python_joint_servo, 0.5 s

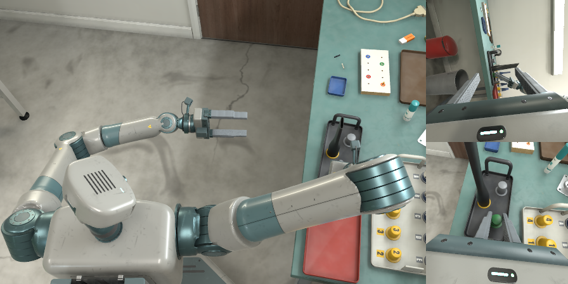R joints 4 132 -64 127 136 12 163, 363 -654 926, 56 -13 -82, -23 -97 0, 29. L joints 59 8 -81 93 -61 14 31, 510 -324 962, -5 -100 -4, 0 -4 100, 103. Torso joints 659. Camera -264 -326 2213, 49 7 -87, 0 -100 -8
right.servo_j([0.065, 2.307, -1.112, 2.217, 2.374, 0.202, 2.842])
right.gripper.move(0.029)
left.servo_j([1.037, 0.133, -1.416, 1.618, -1.072, 0.240, 0.549])
left.gripper.move(0.103)
torso.move(0.659)

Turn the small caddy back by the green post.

right.servo_j([0.029, 2.323, -1.099, 2.225, 2.405, 0.222, 2.853])
right.gripper.move(0.048)
left.servo_j([1.039, 0.134, -1.418, 1.621, -1.072, 0.238, 0.551])
